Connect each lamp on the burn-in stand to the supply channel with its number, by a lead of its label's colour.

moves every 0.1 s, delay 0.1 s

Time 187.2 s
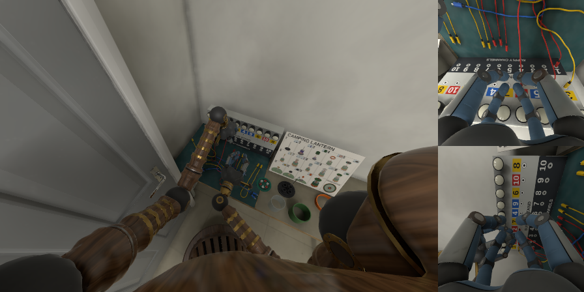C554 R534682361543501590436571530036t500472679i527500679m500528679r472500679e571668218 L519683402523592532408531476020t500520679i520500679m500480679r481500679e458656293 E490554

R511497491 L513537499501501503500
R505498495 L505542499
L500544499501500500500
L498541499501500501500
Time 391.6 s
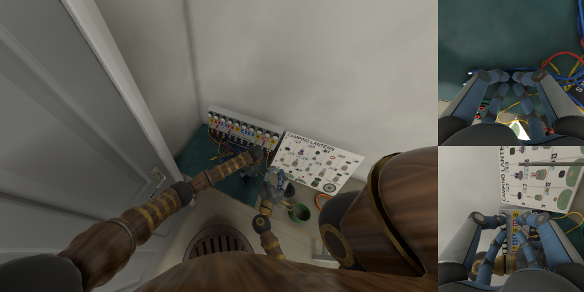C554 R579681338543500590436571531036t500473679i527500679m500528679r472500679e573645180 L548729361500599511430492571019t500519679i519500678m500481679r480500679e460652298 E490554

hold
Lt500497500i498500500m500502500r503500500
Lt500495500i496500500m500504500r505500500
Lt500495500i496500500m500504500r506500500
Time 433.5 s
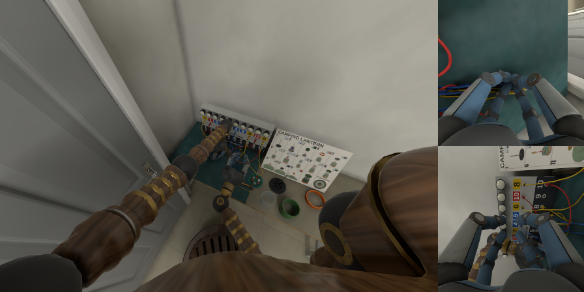C554 R534681360543500590436571530035t500473679i528500679m500528679r472500679e562666211 L490729390470593478489473404003t500511679i514502680m498488678r488500680e467632317 E490554

L499501497t500503499i498498498m503498500r500501498
L499501496t500506500i502498499m503494501r495500499
Lt500506500i503498499m503493501r494500499
L499501497i504498500m503493502r495500500
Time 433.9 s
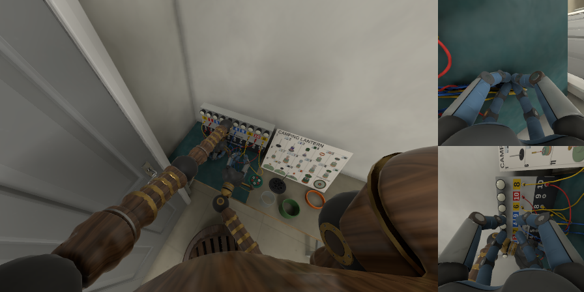C554 R534681360543500590436571530035t500473679i528500679m500528679r472500679e562666211 L490729390470593478489473404009t500515678i515501679m499486677r485501679e466632317 E490554

hold
Lm502494503
Lm502493504
Lt500496501i495500500m501500503r505499500
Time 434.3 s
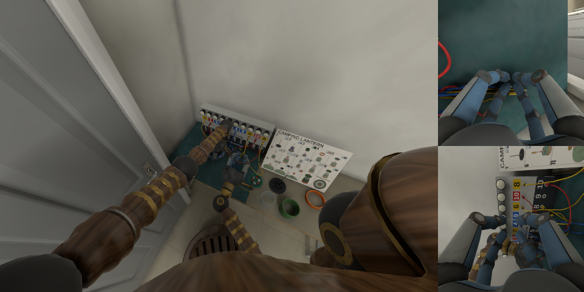C554 R534681360543500590436571530035t500473679i528500679m500528679r472500679e562666211 L490729390470593478489473404013t500518678i518500679m500485676r481501679e466633317 E490554

hold
Lt500495500i494500500m501496502r505499500
Lt500494500i493499499m501495501r506500500
Lt500494500i493499499r506500500
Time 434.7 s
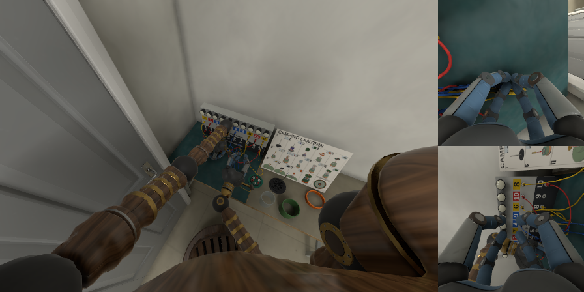C554 R534681360543500590436571530035t500473679i528500679m500528679r472500679e562666211 L490729390470593478489473404007t500513679i514501680m499486678r486500679e466632317 E490554

Lt500494499i492499498r506500499
Lt500497498i495499498m502500501r504500498
Lt500495497i493500496m502503499r506501496
Lr506501496
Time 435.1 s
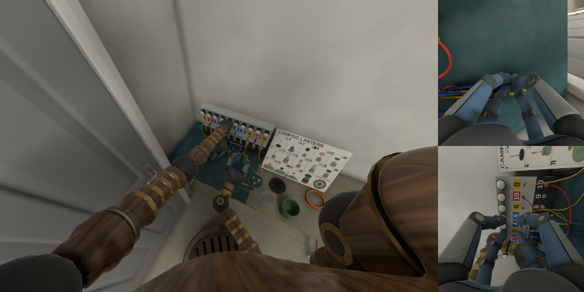C554 R534681360543500590436571530035t500473679i528500679m500528679r472500679e562666211 L491729390470593478489473404006t500511680i512500681m498485678r488499680e466633317 E490554

hold
Li493499496
Lt500496497
hold
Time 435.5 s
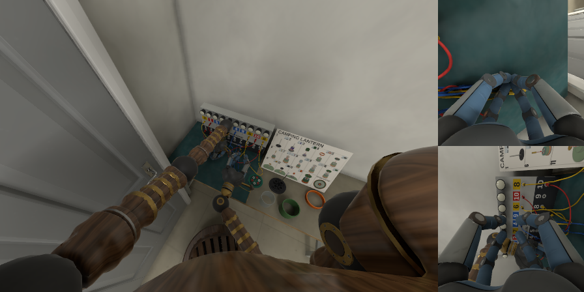C554 R534681360543500590436571530035t500473679i528500679m500528679r472500679e562666211 L491729390470593478489473404006t500510680i513501680m498485678r489499679e466633317 E490554

L498501498t500497497i495499496r504501497
Lt500499498i497498497m502503500r502501498
L497501499t500506500i504498499m502498501r495500500
Lt500505500i502498499m502500501r496500500
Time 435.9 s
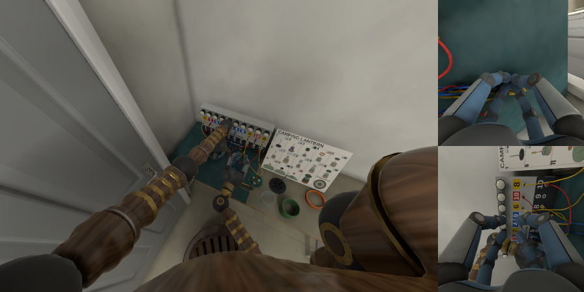C554 R534681360543500590436571530035t500473679i528500679m500528679r472500679e562666211 L490729390470593478489473404006t500512679i514501680m498486678r488500679e466632317 E490554

L497501500t500507500i505498499m502495501r494500500
Li505498500m502494501
L498500500t500505500i508498500m501489502r494500500
L498500500m501488503r497500500
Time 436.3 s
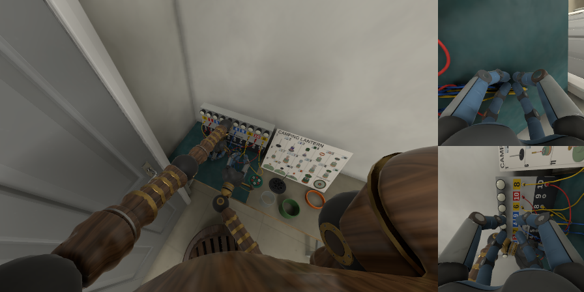C554 R534681360543500590436571530035t500473679i528500679m500528679r472500679e562666211 L490729391470593478489473404014t500519679i519500678m500486676r482500679e467631317 E490554

L498500501t500505500i509499500m501484503r494500500
Lt500502500i502500500m502484504r497500500
L498501500t500505500i504501500m502479505r493500500
L497501500t500505500m503478506
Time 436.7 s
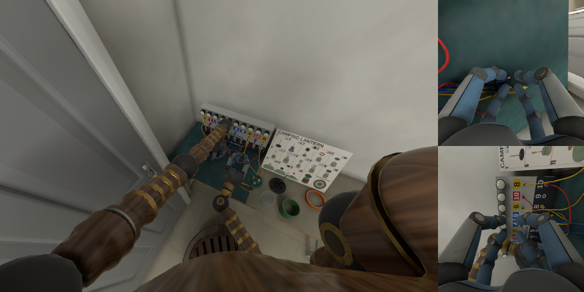C554 R534681360543500590436571530035t500473679i528500679m500528679r472500679e562666211 L489729391470593478489473404023t500524679i526499678m499481675r477500679e467631318 E490554

L498498500m503477506
L499495499t500499500m503478507r500500501
L499489502502500499500t500495500i496500500m502497504r504500500
L499481507504500498500m501506502r505500500
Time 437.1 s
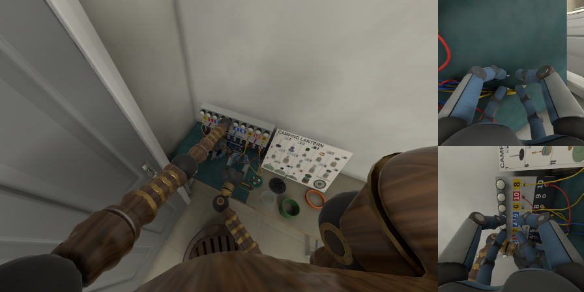C554 R534681360543500590436571530035t500473679i528500679m500528679r472500679e562666211 L489727392470593478489474404040t500527679i528500678m500467678r473500679e466631318 E490554

L498477511506500497500t500495500i496500500m500513500r506500500
L499477512507500497500t500495500i496500500m499512499r505500500
L499484508505500498500i496500500m499506499
Lt500500499i498500500m500502499r501500499
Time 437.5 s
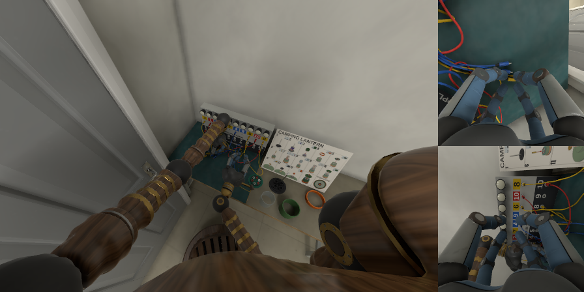C554 R534681360543500590436571530035t500473679i528500679m500528679r472500679e562666211 L489718397474596487488483402022t500520679i523500679m500478679r479500679e460637315 E490554

Lt500494497i491500496m500509495r510500495
Lt500500501i498500500m500502500r501500500
Lt500496499i493500497m500507497r507500497
L500502496499500500500t500489493i483500490m500516490r517500490
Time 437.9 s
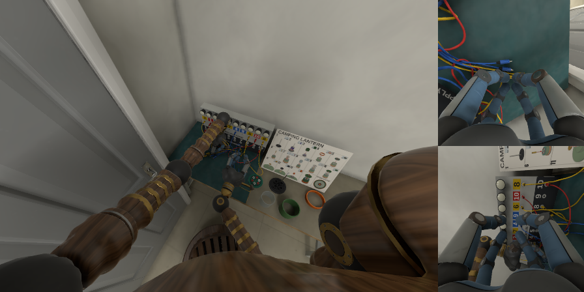C554 R534681360543500590436571530035t500473679i528500679m500528679r472500679e562666211 L489717398474596488488484402015t500518678i518500677m500483677r484500677e459637315 E490554

L501506492497499501500t500502501i502500502m500497502r496500502
L502511487495498502500
L502516483494497503500
L501519484495497503500
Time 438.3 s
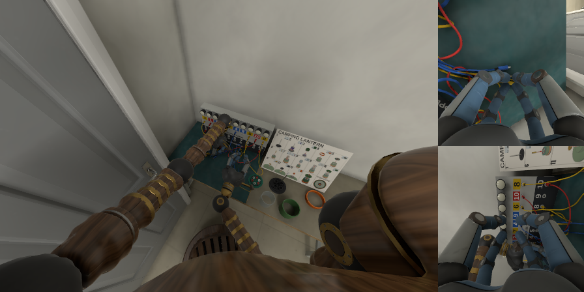C554 R534681360543500590436571530035t500473679i528500679m500528679r472500679e562666211 L490721394473594482490478403016t500518678i517500678m500483678r483500678e462635315 E490554

L500518489497498502500
L499513494
L499508497499500500500
hold
